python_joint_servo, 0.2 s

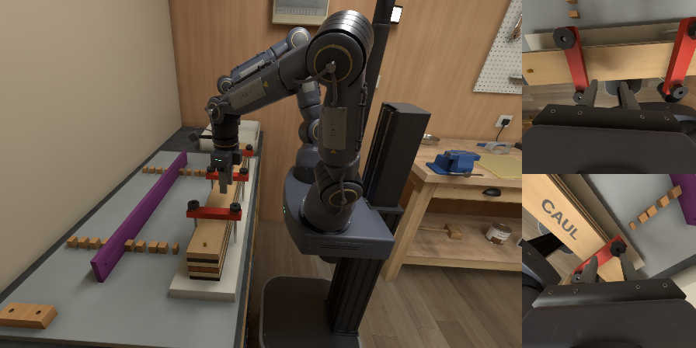R joints -13 18 -9 105 -19 61 -41, 423 -220 212, -1 0 -100, 82 -57 -1, 41. L joints 4 14 25 116 -28 62 28, 366 152 213, 0 -1 -100, -16 -99 0, 41. Torso joints 586. Base. Camera 254 778 590, 2 -88 -47, -100 -4 4
right.servo_j([-0.236, 0.308, -0.165, 1.829, -0.340, 1.069, -0.716])
right.gripper.move(0.041)
left.servo_j([0.067, 0.247, 0.441, 2.022, -0.490, 1.075, 0.486])
left.gripper.move(0.041)
torso.move(0.586)
base.move(0.000, 0.000, 0.000)

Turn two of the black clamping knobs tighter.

right.servo_j([-0.158, 0.348, -0.081, 1.770, -0.359, 1.086, -1.179])
left.servo_j([0.092, 0.133, 0.343, 2.093, -0.444, 1.059, 0.846])
